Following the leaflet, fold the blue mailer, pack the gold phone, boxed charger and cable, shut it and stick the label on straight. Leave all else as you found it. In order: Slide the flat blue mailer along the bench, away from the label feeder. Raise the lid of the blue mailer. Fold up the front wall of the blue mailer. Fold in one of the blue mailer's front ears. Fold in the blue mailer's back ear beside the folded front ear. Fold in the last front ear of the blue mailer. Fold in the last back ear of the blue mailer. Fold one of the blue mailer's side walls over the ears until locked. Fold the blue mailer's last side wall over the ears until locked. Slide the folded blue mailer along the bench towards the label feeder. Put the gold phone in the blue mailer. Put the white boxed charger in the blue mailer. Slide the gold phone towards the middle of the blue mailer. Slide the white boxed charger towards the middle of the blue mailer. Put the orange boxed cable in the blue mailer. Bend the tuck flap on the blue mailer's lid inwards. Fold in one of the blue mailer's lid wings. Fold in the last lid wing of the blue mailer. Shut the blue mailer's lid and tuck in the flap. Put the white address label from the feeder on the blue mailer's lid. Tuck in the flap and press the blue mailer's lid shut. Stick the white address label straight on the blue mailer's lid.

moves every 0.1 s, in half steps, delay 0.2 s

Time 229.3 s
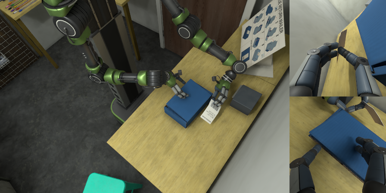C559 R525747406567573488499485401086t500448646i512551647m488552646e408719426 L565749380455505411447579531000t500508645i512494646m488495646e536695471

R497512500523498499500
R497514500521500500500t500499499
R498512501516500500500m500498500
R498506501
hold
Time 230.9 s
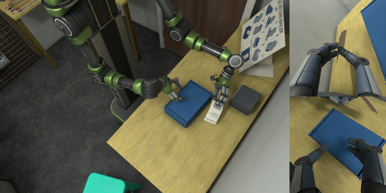C559 R518739394563578499494503400043t500470646i512530647m488529647e413719425 L565742378472527408455581538000t500508645i512494646m488495646e522706478

R484490419515546545500t500502500i500498500 L445436510519456470500
R485492418516548547500t500506499i500495499m500495499 L436436515515456471500
R484492419518548545500t500501500i500499500m500499500 L431438517513454473500
R485492418516548544500t500504499i500496499m500496499 L426442518513454473500
R485492418516548544500t500499501i500499501m500499501 L421448518512452474500
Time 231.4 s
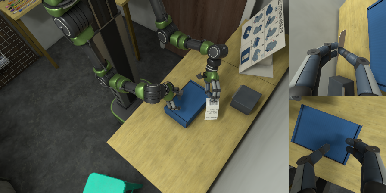C559 R514738377537593493463508407034t500474645i512526646m488526646e424718416 L555731380506543410460584537000t500508645i512494646m488495646e504715486

R485492418516546544500t500502500i500498500m500498500 L416456519511452472500
R484494416518546545500t500499501i500500501m500500501 L412468523511452472500
R487494429514540538500 L407482524512452474500
R491494452509528526500m500501500 L404500527513452476500
L407512527512456477500
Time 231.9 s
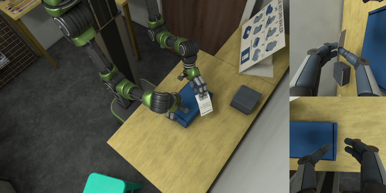C559 R511737361506600498435503424033t500474646i512525647m488525647e436714403 L540724384542546422464587533000t500508645i512494646m488495646e492718494

L419520525510464478500
L439520521507474484500
L464514513505484490500
Li500508496
hold
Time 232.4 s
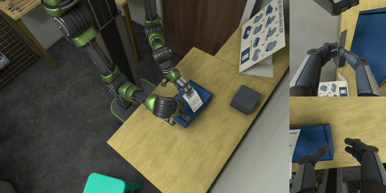C559 R510737358500600500430500428034t500474646i512525647m488525647e439712401 L526727388564544437468590531000t500508645i512494646m488495646e487718497

hold
hold
hold
L495506507
L491514511500502500500
L489522515
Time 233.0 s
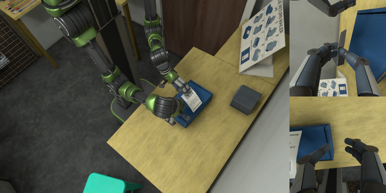C559 R510737358500600500430500428034t500474646i512525647m488525647e439712401 L525727388565544438468590531000t500508645i512494646m488495646e486718497

L487524516
L487526516500502500500
L486526515
L486526515
L486528515
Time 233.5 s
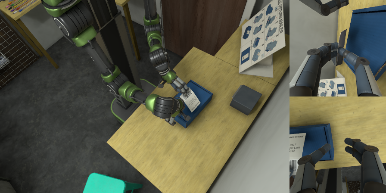C559 R510737358500600500430500428034t500474646i512525647m488525647e439712401 L524731390565544438469590531000t500508645i512494646m488495646e486719501

L485526516
R501500504 L485524516501500502500
R517500523 L485524516504500505500
R535500541 L485524516505500506500
R549498558 L486526515508500509500
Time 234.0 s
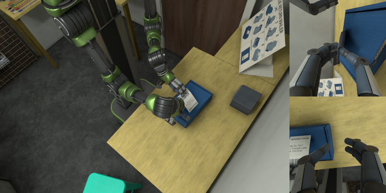C559 R510737358500600500430500428034t500474646i512525647m488525647e439712401 L521737393564545438469589532000t500508645i512494646m488495646e485719505

R554498567 L488526513510500512500
R555504571 L492526509514500517500
R554510572 L494524505518500518500
R553514571 L497520503521500522500
R550518571 L498518501522500523500
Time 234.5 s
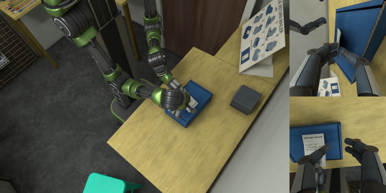C559 R520737369500600500430500428034t500474646i512525647m488525647e442712404 L518742395561554441462584538000t500508645i512494646m488495646e486719504

R544530567 L502512499524500525500
R539538561 L504510499524500525500
R526534543
hold
L498500501504500505500
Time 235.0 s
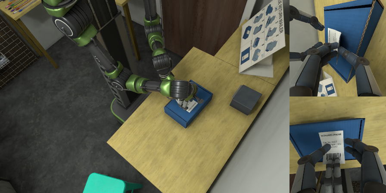C559 R529743382500600500430500428034t500474646i512525647m488525647e444713409 L518746395551570450450571549000t500508645i512494646m488495646e487718496

hold
hold
hold
L500500500
L502502499
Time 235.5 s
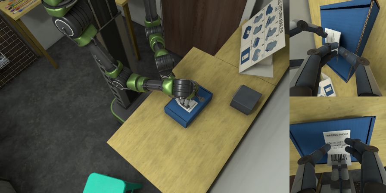C559 R530744384500600500430500428034t500474646i512525647m488525647e444713409 L518746395549573452448568551000t500508645i512494646m488495646e487718494

L505502496
L506502495
L506500495
L506500495
hold
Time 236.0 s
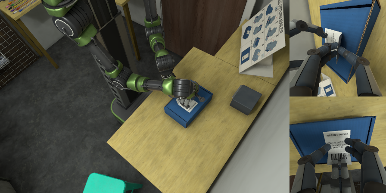C559 R530744384500600500430500428034t500474646i512525647m488525647e444713409 L519747395549573452448568551000t500508645i512494646m488495646e488718494

hold
hold
hold
R497516503 Lt500494498i500506498m500506498
R495532504 Lt500498499i500502499m500502499
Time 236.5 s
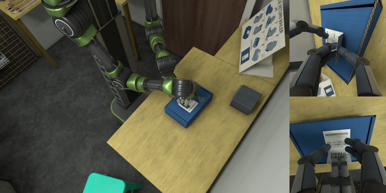C559 R530744384500600500430500428034t500474646i512525647m488525647e444713409 L520747394549573452448568551000t500508645i512494646m488495646e488718493

R494544505 Lt500501500i500499500m500499500
R495544504 Lt500502500i500498500m500498500
R497532503 Lt500504500i500497500m500497500
Lt500505500i500496500m500496500
Lt500507500i500492500m500493500
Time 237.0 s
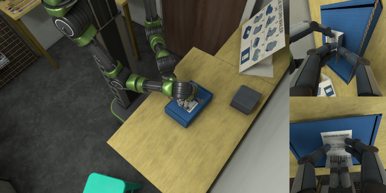C559 R530750384500600500430500428034t500474646i512525647m488525647e442713410 L520747394549573452448568551000t500510645i512493646m488493646e488718493

Lt500507500m500493500
L503500500t500507500
Rt500499500 Lt500505501
Lt500504501
Rm500499500
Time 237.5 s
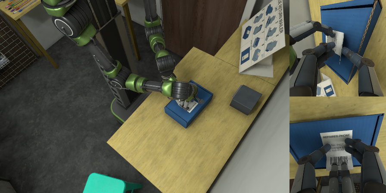C559 R530750384501600499430500428034t500474645i512525646m488525647e442713410 L520746394549573452448568551016t500518645i512485646m488485646e488718493

Lt500502501
Ri500501500 Lt500501501
Ri500501501 Lt500500501
L502498499
L503494497499500498500t500500501
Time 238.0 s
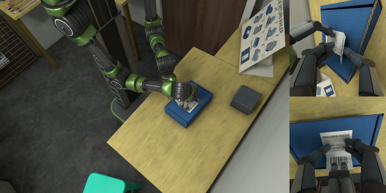C559 R530750384501600499430500428034t500474645i512525646m488525646e442713410 L520746394549573452448568551018t500520645i512484646m488484646e488718493

Rt500499501 L505490496t500500501m500500501
L505486496497500497500t500499500
Rm500499501 L503484497497500497500t500499500
L502482499496500495500t500498500
L498478501496500495500t500497499
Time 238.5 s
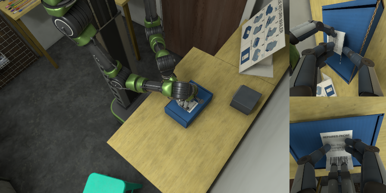C559 R530750384501600499430500428034t500474645i512525646m488525646e442713410 L520745393549572452448569551019t500520647i512484646m488484647e488718492

L497476505496500495500t500495498
Ri500501502 L495474507496500495500t500493497
L492472509496500495500t500490496
L491472511493500495500t500488496
L488472513t500486495
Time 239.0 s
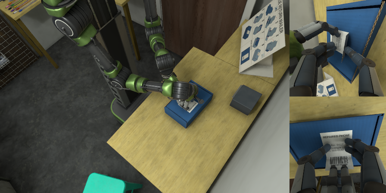C559 R530750384501600499430500428034t500474645i512525646m488525647e442713410 L521743393552570450450572549024t500526648i512484646m488484647e488718493

L485472516495500497500t500484494
L483474517496500495500t500482493
L483478514t500481493
R498522501i500502501m500500501 L486480512t500480492
Rt500498501 Lt500479491
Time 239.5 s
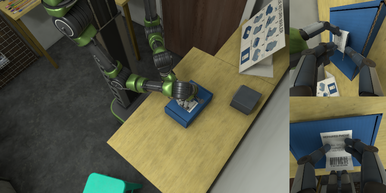C559 R530749384500600500430500428033t500474645i512525647m488525646e442713410 L519740395554566448453575547024t500526648i512484646m488484647e487718497

Lt500479490
Lt500479490
Rt500499501i500502501 Lt500498500
L498500507500500500500t500514505i500495500m500495499
R497510503t500499500 L495500541496500495500t500524506i500487500m500487500
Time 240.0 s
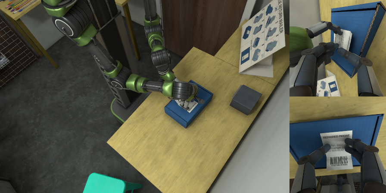C559 R530750384501600499430500428034t500474646i512525647m488525647e442713410 L518738396554566448453575546003t500505639i512484646m488484647e487718497

R497502503m500500499 L495498580489500491500t500527503i500479500m500479500
R497496503 L512496613487500488500t500528501i500475500m500475500
R495488507 L537494626487500488500
R489482512 L564494627491500489500
R483480517t500501500i500501500 L580494621492500491500t500504500
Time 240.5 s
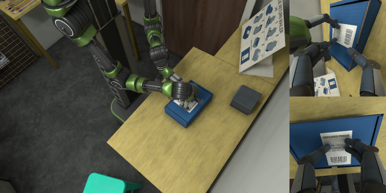C559 R530750384500600499430500428035t500473646i512525647m488525646e442713410 L518738407557561445457579543062t500540646i512461647m488461647e485719514

R477490519i500499499 L593494612494500492500
R477502519 L601494606
R482512516 L606494602496498495500
R488520510 L602496594496498495500
R494520505 L575496570
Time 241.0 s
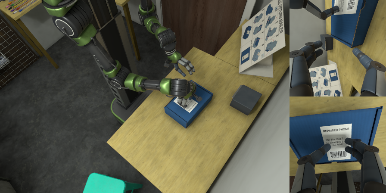C559 R527748387500600500430500428034t500474646i512525647m488525646e439715412 L536736430559555441461583539074t500547645i512455646m488455647e473715531

R497520503
R498514501 L516498518
hold
R497508500t500499500
R497500500
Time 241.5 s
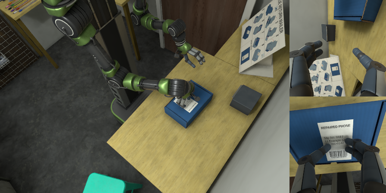C559 R526750388501600499430500428034t500475645i512526646m488525646e438715412 L547736440560553441462585537074t500547645i512455646m488455647e467714530

R496488501i500499501
R494478505
R488468510
R482468518
R474480525
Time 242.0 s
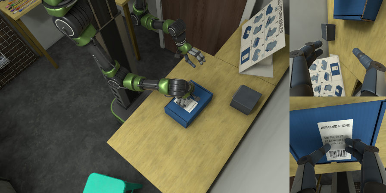C559 R526749388500600500430500428034t500474645i512525647m488525646e438715413 L548736440561553441462584537074t500547645i512455646m488455647e467714530

R471494528
R471506525
R474516522
R479522518
R486526515
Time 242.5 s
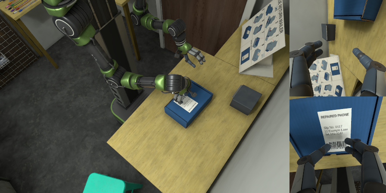C559 R521746393500600500430500428034t500474645i512525647m488525646e433716415 L547736441561553441462585537074t500547645i512455646m488455647e467714530

R491526511
R494524505
hold
R496514501
hold
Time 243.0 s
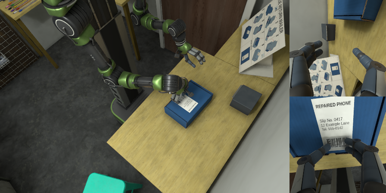C559 R519751395501600499430500428034t500474645i512525647m488525646e430717417 L547736441561553441462585537074t500547645i512455646m488455647e467714530

R497510503
R497504503
R497498503
R496492501
R496486501
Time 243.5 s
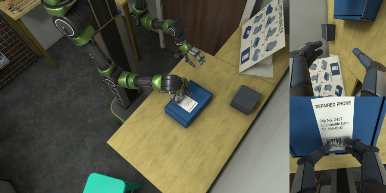C559 R519751395501600499430500428034t500474645i512525646m488525646e430717417 L547736440561553441462585537074t500547645i512455646m488455647e467714530

R497478500i500501500 L498498501
R498472501
R498478501
hold
hold
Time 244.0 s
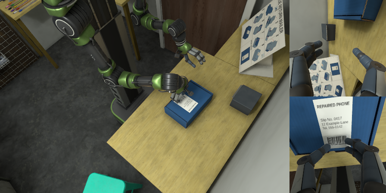C559 R519747395500600500430500428035t500473645i512525647m488525646e431717416 L547736441561553441462585537074t500547645i512455646m488455647e467714530

hold
hold
R475466480495500497500t500495500i500504500m500505500
R447438456488500489500t500487500i500513500m500513500
R413430429480500480500t500481500i500519500m500519500
R388442415472500471500
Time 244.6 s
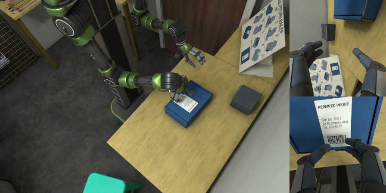C559 R517744394501600499430500428040t500471645i512528647m488528646e430717416 L548736440561553441462585537074t500547645i512455646m488455647e467714530

R373456404467500468500m500509500
R366464399464500465500
R365468397462500464500
R373470404463500466500
R408478429472500477500
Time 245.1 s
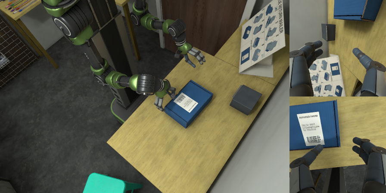C559 R496734376521596480430501428074t500454645i512545647m488545646e411719426 L547736440561553441462585537074t500547645i512455646m488455647e467714530

R446486459483502486500
hold
hold
hold
hold
